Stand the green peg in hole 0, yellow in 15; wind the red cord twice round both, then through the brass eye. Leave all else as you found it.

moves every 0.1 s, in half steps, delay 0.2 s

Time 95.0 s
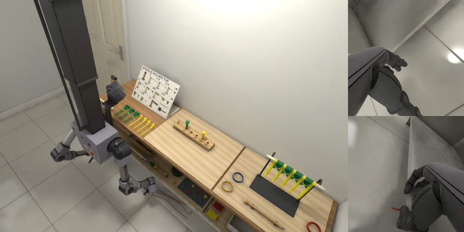C543 R473986495500600500445500583012t515527609i523566610m505543574r489540566l473538559e442881444 L340956552471592474437461433096t515512623i526395624m505394625r484394622l460398603e306853494

R510490491
R507494492
hold
hold
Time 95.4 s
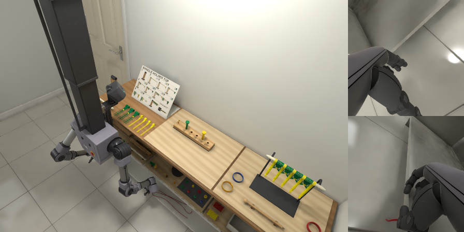C543 R475983493500600500445500583012t515527609i523566610m505543574r489540566l473538559e443880441 L340956552471592474437461433096t515512623i526395624m505394625r484394622l460398603e306853494

R500500500
hold
hold
hold
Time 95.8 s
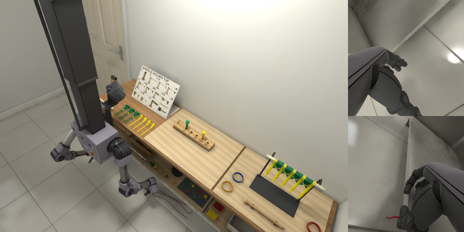C543 R475983492499600500445499583012t515527609i523566610m505543574r489540566l473538559e443880441 L340956552471592474437461433096t515512623i526395624m505394625r484394622l460398603e306853494

hold
hold
hold
hold
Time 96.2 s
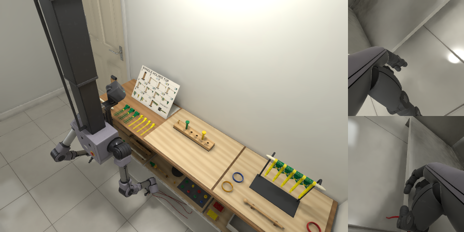C543 R475983492499600500445499583012t515527609i523566610m505543574r489540566l473538559e443880441 L340956552471592474437461433096t515512623i526395624m505394625r484394622l460398603e306853494

hold
hold
hold
hold
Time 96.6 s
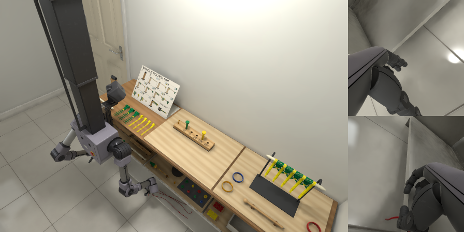C543 R475983492499600500445499583012t515527609i523566610m505543574r489540566l473538559e443880441 L340956552471592474437461433096t515512623i526395624m505394625r484394622l460398603e306853494

hold
hold
R503498499
R506496496
R513496488500498500500
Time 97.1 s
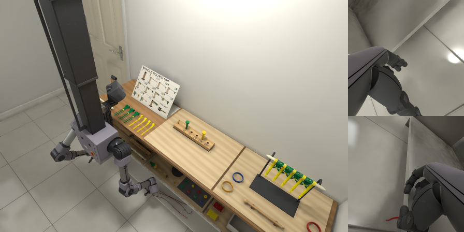C543 R475983492499600500445499583012t515527609i523566610m505543574r489540566l473538559e443880441 L340956552471592474437461433096t515512623i526395624m505394625r484394622l460398603e306853494

R519496483500494500500
R524496479500492500500
R526496480500490500500
R519498483500492500500
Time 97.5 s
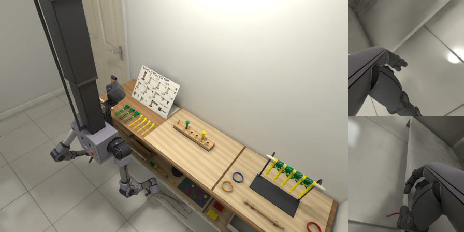C543 R478982490500600500443499582012t515527609i523566610m505543574r489540566l473538559e446879439 L340956552471592474437461433096t515512623i526395624m505394625r484394622l460398603e306853494

R513500488
R504500495500498500500
R501500498
hold
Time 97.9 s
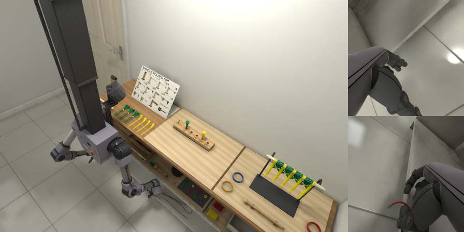C543 R482982487500600501439499579012t515527609i523566610m505543574r489540566l473538559e449879439 L340956552471592474437461433096t515512623i526395624m505394625r484394622l460398603e306853494

hold
R498502499502498494500
R494504498505498487500
R487508495510498478500
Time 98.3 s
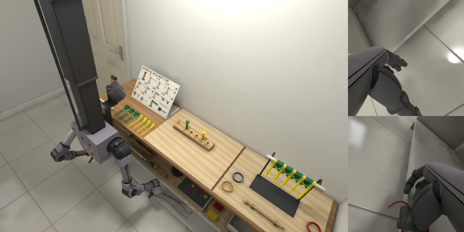C543 R482982487501600501438500579012t515527609i523566610m505543574r489540566l473538559e449879439 L340956552471592474437461433096t515512623i526395624m505394625r484394622l460398603e306853494

R481514493515496469500
R480518495518494460500
R484520498522492457500
R488524504521492459500
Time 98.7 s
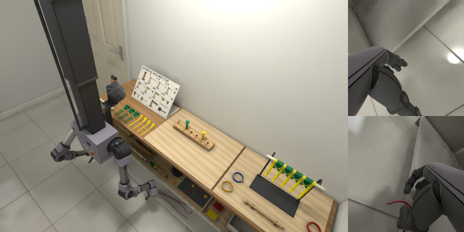C543 R480985486521597511437506577012t515527609i523566610m505543574r489540566l473538559e441877434 L340956552471592474437461433096t515512623i526395624m505394625r484394622l460398603e306853494

R494526506520492462500i500499500
R499522510515492469500
R503520510511494476500
R506516508507496487500
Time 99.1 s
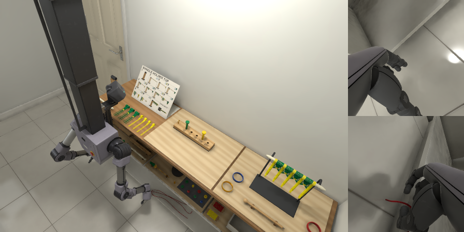C543 R479989488545586525435512575012t515527609i523565610m505543574r489540566l473538559e436877433 L340956552471592474437461433096t515512623i526395624m505394625r484394622l460398603e306853494

R506514506504498495500
R505510504
R504506501
hold
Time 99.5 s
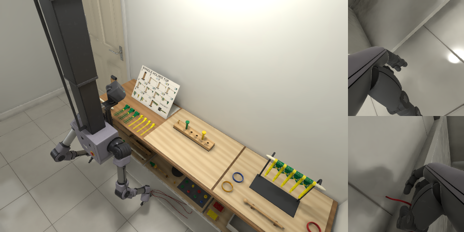C543 R480992489549582529434514574012t515527609i523565610m505543574r489540566l473538559e438878436 L340956552471592474437461433096t515512623i526395624m505394625r484394622l460398603e306853494

hold
R500500500
hold
Rt500501500i500499500
R501500503t500502499i500497499m500500499r500500499
R503500503t501504498i500496498m500500497r500500497l500500498
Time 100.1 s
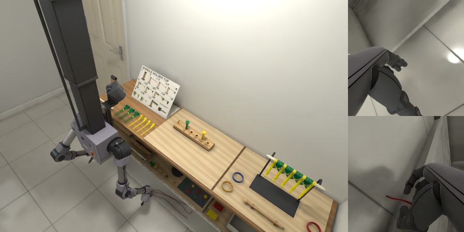C543 R480992489549582529434514574011t515527609i523565610m505543574r489540566l473538559e438879436 L340956552471592474437461433096t515512623i526395624m505394625r484394622l460398603e306853494

Ri500496498
Rt500504499m500500497r500500497l500500497
Rm500500497r500500497
Ri500499500m500500497r500500497l500500498
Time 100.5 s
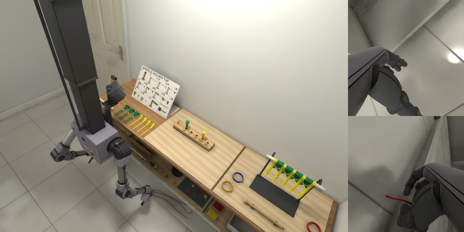C543 R480992490549582529434514574005t516531607i522561608m505543571r489540564l473538557e438879437 L340956552471592474437461433096t515512623i526395624m505394625r484394622l460398603e306853494

Rt500502500i500498500m500500497r500500497l500500498
Rm500500497r500500497l500500498
Rt500502500i500498500m500500497r500501497l500501498
Rt500502500i500498500m500500497l500501498
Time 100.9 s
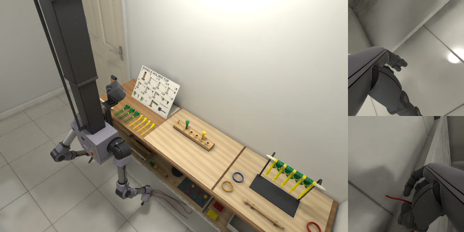C543 R480992490549582529434514574002t516534607i522559608m505543568r489540560l473538555e438879437 L340956552471592474437461433096t515512623i526395624m505394625r484394622l460398603e306853494

Ri500498500m500501498r500501499
Rt500502500i500498500m500501498r500501499l500501499
Rt500502499i500498500
Rt500502499i500498500
Rt500502500i500498500
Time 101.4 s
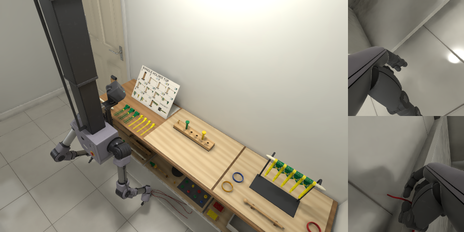C543 R480992490549582529434514574000t516536607i522556608m505544564r488542557l472539552e438879437 L340956552471592474437461433096t515512623i526395624m505394625r484394622l460398603e306853494

hold
Rt500500501i500500501m500500501r500500501l500500501
Rt500500501i500500501m500500502r500500502
Rt500501500m500499503l500499502
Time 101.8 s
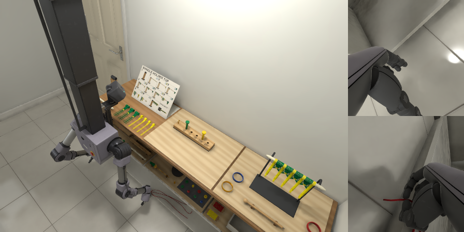C543 R480992490549582529434514574000t516538607i522554608m505544564r488542557l472539552e438879437 L340956552471592474437461433096t515512623i526395624m505394625r484394622l460398603e306853494

Ri500499500r500499502
hold
Rt500501500i500499500m500500501
Ri500499500
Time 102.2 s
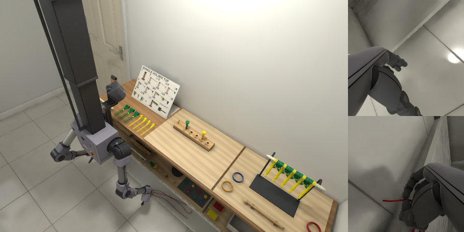C543 R480992490549582529434514574000t516538607i522554609m505543567r488541560l473538554e438879437 L340956552471592474437461433096t515512623i526395624m505394625r484394622l460398603e306853494

hold
Rt500501500
Ri500499500
hold
Rt500502499i500498499
R500498500
R500496500
R497488497
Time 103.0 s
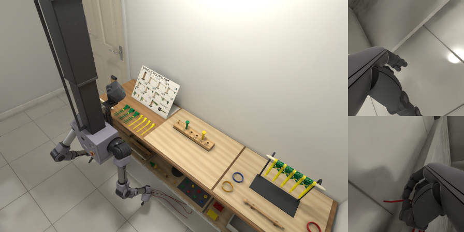C543 R480992490549582529434514574000t516539608i521553609m505543567r488541560l473538554e438879437 L340956552471592474437461433096t515512623i526395624m505394625r484394622l460398603e306853494

R493480491499502504500
R487474483497508509500
R483470477494514517500
R478468471489522526500
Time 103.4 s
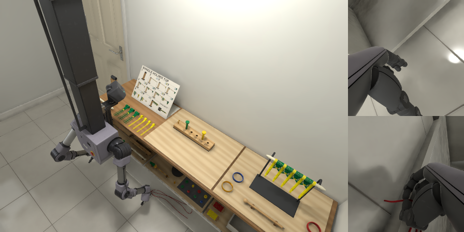C543 R480990489549583528434513574000t516539608i521553609m505544568r488541560l473538554e436878434 L340956553471592474437461432096t515512623i526395624m505394625r484394622l460398603e306853494

R478466467485528531500
R480466467484534533500
R482464466482538532500
R484460467481540531500t500502499i500498499
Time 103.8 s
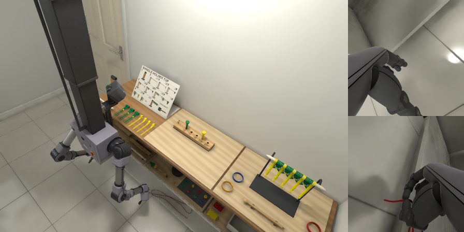C543 R474983482535593513445509583000t516539608i521553609m505544568r488541560l473538554e430873425 L340956552471592474437461433096t515512623i526395624m505394625r484394622l460398603e306853494

R486458468480542527500t500503499m500501499r500501499l500501499
R487456470479544524500i500497499m500501498
R490454473479546522500r500501498l500501498
R493454476481548519500t500503499m500500498
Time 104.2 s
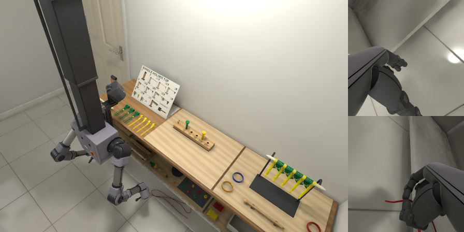C543 R471974474515599492470512595000t516539608i521553609m505544567r488541559l473539554e426868418 L340956552471592474437461433096t515512623i526395624m505394625r484394622l460398603e306853494

R497450478482550515500
R498448480483550511500
R500446483484550509500
R503446486487552506500
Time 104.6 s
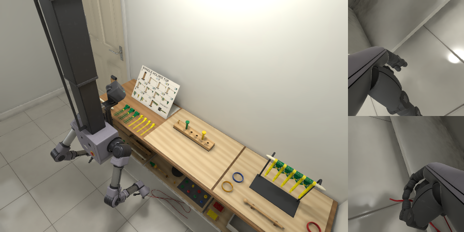C543 R469964468498597477501523597000t516539608i521553609m505544565r488542558l472540552e423863412 L340956552471592474437461433096t515512623i526395624m505394625r484394622l460398603e306853494

R506442489488554504500
R509442493491554501500
R510442495492554499500
R510442495494554498500
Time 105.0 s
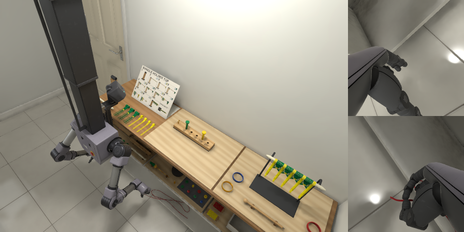C543 R469952466484595472534532588000t516539608i521553609m505544565r488542558l472540552e421858407 L340956552471592474437461433096t515512623i526395624m505394625r484394622l460398603e306853494

R511442498497554497500r500500499
R513444500500548494500
R513452500502542494500
R508466501501530496500
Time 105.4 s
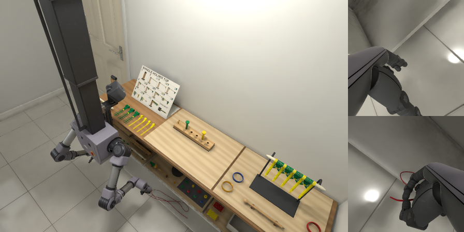C543 R471940465476594477565534568000t516539608i521553609m505544565r488542557l472540552e419852403 L340956552471592474437461433096t515512623i526395624m505394625r484394622l460398603e306853494

R506478502501520498500
R502490501501510498500
hold
R500500500
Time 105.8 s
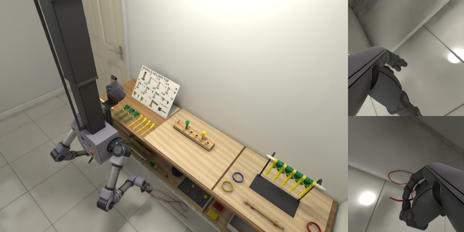C543 R473934466474595483578531554000t516539608i521553609m505544565r488542557l472540552e418850402 L340956552471592474437461433096t515512623i526395624m505394625r484394622l460398603e306853494

hold
hold
R500496500 L500496500
R500488500e497488501 L500488500e500488500
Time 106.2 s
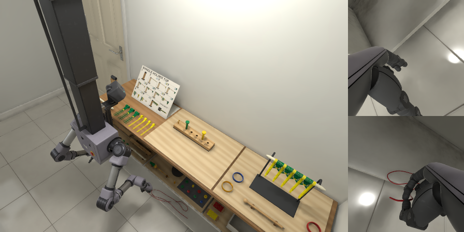C543 R473934465474595483578531554000t516539608i521553609m505544565r488542557l472540552e418850402 L340956552471592474437461433096t515512623i526395624m505394625r484394622l460398603e306853494

R498478499e497478503 L500478500e500476500
R500468500e497468503 L500468500e502466501
R500460500e499462502 L500460500e500460500
R500452500e503454499 L500452500e498454499
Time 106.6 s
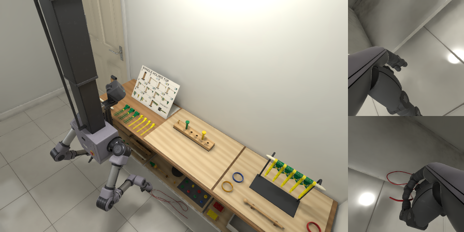C543 R473930465474595483578531554000t516539608i521553609m505544565r488542557l472540552e418846402 L340952552471592474437461433096t515512623i526395624m505394625r484394622l460398603e306849494

R500446500e504450495 L500446500e496450499
R500446500e503450497 L500446500e496450499
R501450498e503452499 L500450500e498452499
R500456500e500456500 L500456500e500456500
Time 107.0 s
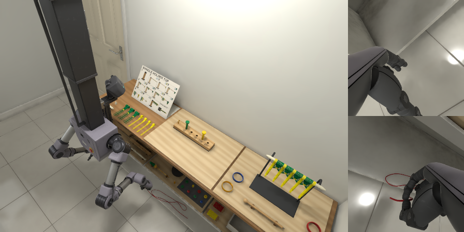C543 R473920466474595483578531554000t516539608i521553609m505544565r488542557l472540552e418836401 L340942552471592474437461432096t515512623i526395624m505394625r484394622l460398603e305839493

R500454500e500456500 L500454500e500454500
R500458500e499458502 L500456500e500456500
R500454500e500454500 L500454500e500454500
R500456500e499456502 L500458500e500456500
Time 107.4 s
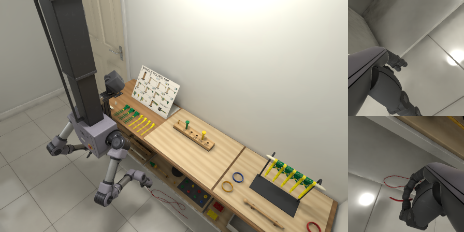C543 R473910466474595483578531554000t516539608i521553609m505544565r488542557l472540552e418827401 L340932552471592474437461433096t515512623i526395624m505394625r484394622l460398603e305830493

R500456500e500456500 L500456500e500456500
R500456500e499458502 L500456500e500456500
R500456500e500456500 L500456500e500456500
R500458500e499458502 L500458500e500458500
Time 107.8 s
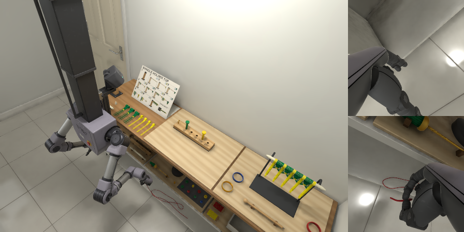C543 R473901466474595483578531554000t516539608i521553609m505544565r488542557l472540552e418818401 L340923552471592474437461432096t515512623i526395624m505394625r484394622l460398603e305821493

R500456500e500458500 L500456500e500456500
R500458500e499458502 L500458500e500458500
R500456500e500456500 L500456500e500456500
R500458500e500458500 L500456500e500456500
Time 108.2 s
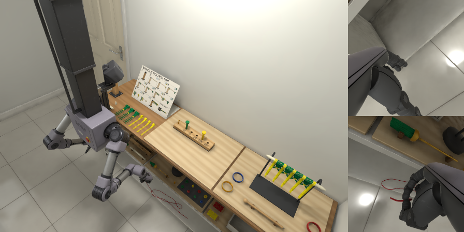C543 R473892466474595483578531554000t516539608i521553609m505544565r488542557l472540552e418809401 L340914552471592474437461432096t515512623i526395624m505394625r484394622l460398603e305812493

R500456500e500458500 L500456500e500458500
R500456500e500458500 L500458500e500458500
R500460500e499460502 L500462500e502460501
R500458500e500458500 L500458500e500458500
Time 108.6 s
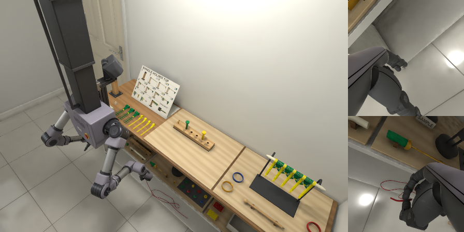C543 R473883466474595483578531554000t516539608i521553609m505544565r488542557l472540552e418800401 L340905552471592474437461433096t515512623i526395624m505394625r484394622l460398603e305803493

R500456500e500456500 L500456500e500456500
R501458498e500458500 L500456500e500456500
R500458500e499458502 L500458500e500456500
R500462500e499460504 L500462500e502460501
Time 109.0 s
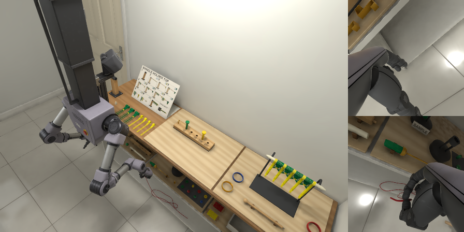C543 R473874466474595483578531554000t516539608i521553609m505544565r488542557l472540552e418791401 L340896552471592474437461433096t515512623i526395624m505394625r484394622l460398603e305794493

R500468500e495464507 L500468500e503462503
R500478500e495474507 L500478500e503474503
R500488500 L500488500
hold
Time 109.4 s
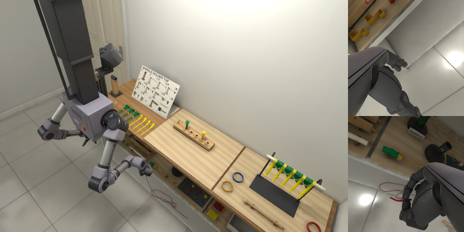C543 R473867465474595483578531554000t516539608i521553609m505544565r488542557l472540552e418783402 L340889552471592474437461433096t515512623i526395624m505394625r484394622l460398603e306786494

hold
hold
R500494500e499494502 L500494500e500494500
R500486500e499486502 L500486500e500484500
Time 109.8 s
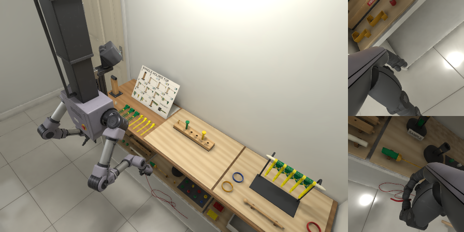C543 R473866465474595483578531554000t516539608i521553609m505544565r488542557l472540552e418783402 L340888552471592474437461433096t515512623i526395624m505394625r484394622l460398603e306786494

R500476500e499476502 L500476500e500476500
R500466500e499468502 L500468500e500468500
R500458500e500460500 L500458500e500460500
R500452500e501454498 L500452500e498454499
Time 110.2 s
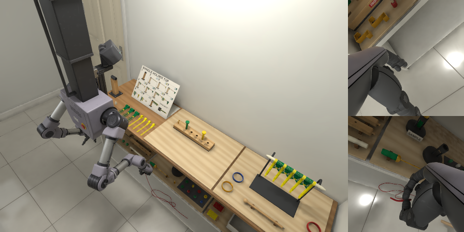C543 R473863466474595483578531554000t516539608i521553609m505544565r488542557l472540552e418779402 L340885552471592474437461433096t515512623i526395624m505394625r484394622l460398603e306782494

R500444500e504450495 L500444500e496450499
R500446500e504452495 L500446500e496450499
R501452498e503454499 L500452500e498454499
R500458500e499458502 L500458500e500458500
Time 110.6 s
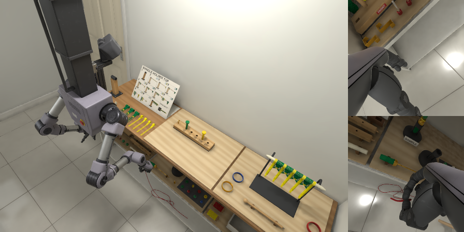C543 R473852466474595483578531554000t516539608i521553609m505544565r488542557l472540552e418768401 L340874552471592474437461433096t515512623i526395624m505394625r484394622l460398603e305772493

R500456500e499458502 L500456500e500456500
R500454500e500456500 L500454500e500456500
R500458500e499458502 L500458500e500456500
R500456500e499458502 L500456500e500456500
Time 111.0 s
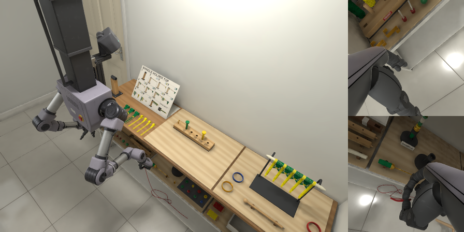C543 R473843466474595483578531554000t516539608i521553609m505544565r488542557l472540552e418759401 L340865552471592474437461433096t515512623i526395624m505394625r484394622l460398603e305763493

R500458500e499458502 L500458500e500456500
R500456500e500456500 L500456500e500456500
R500454500e500456500 L500454500e500454500
R500456500e500456500 L500456500e500456500
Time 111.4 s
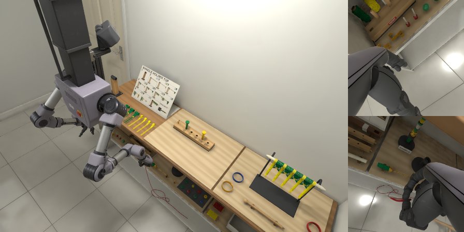C543 R473834465474595483578531554000t516539608i521553609m505544565r488542557l472540552e418750401 L340856552471592474437461433096t515512623i526395624m505394625r484394622l460398603e305753493

R500456500e500456500 L500456500e500456500
R500456500e499456502 L500458500e500456500
R500456500e499458502 L500458500e500456500
R500456500e500456500 L500456500e500456500
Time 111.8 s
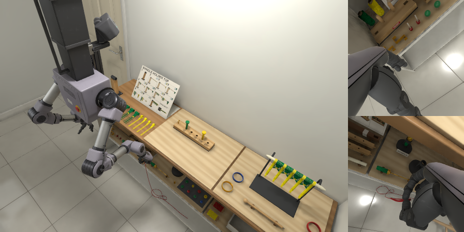C543 R473825466474595483578531554000t516539608i521553609m505544565r488542557l472540552e418741401 L340847552471592474437461433096t515512623i526395624m505394625r484394622l460398603e305744493

R500458500e500458500 L500456500e500456500
R500454500e500456500 L500454500e500454500
R500454500e500456500 L500454500e500454500
R500456500e500456500 L500456500e500456500
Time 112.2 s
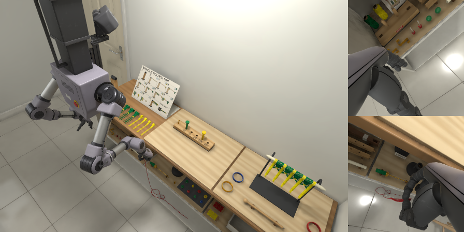C543 R473816466474595483578531554000t516539608i521553609m505544565r488542557l472540552e418732401 L340838552471592474437461433096t515512623i526395624m505394625r484394622l460398603e305735493

R501458498e500458500 L500456500e500456500
R500458500e500458500 L500458500e500458500
R500458500e500458500 L500458500e500458500
R500462500e499460504 L500462500e502460501
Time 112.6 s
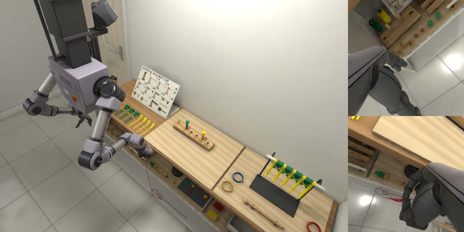C543 R473807465474595483578531554000t516539608i521553609m505544565r488542557l472540552e418723401 L340828552471592474437461432096t515512623i526395624m505394625r484394622l460398603e305726493

R500470500e495466509 L500470500e505464504
R500480500e495476507 L500480500e504476501
R500490500
hold
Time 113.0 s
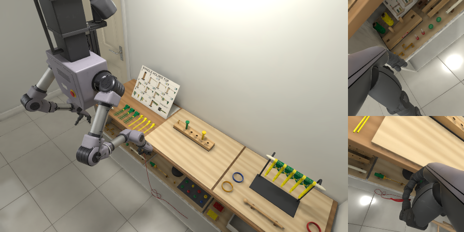C543 R473799466474595483578531554000t516539608i521553609m505544565r488542557l472540552e418716402 L340821552471592474437461433096t515512623i526395624m505394625r484394622l460398603e306719494

hold
hold
L500498500
hold
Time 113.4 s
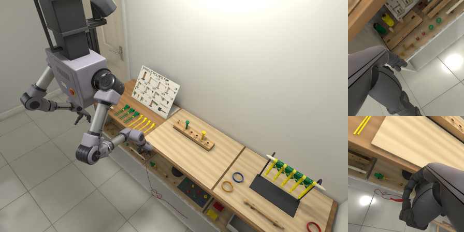C543 R473799465474595483578531554000t516539608i521553609m505544565r488542557l472540552e418716402 L340821552471592474437461433096t515512623i526395624m505394625r484394622l460398603e306719494

hold
hold
hold
hold
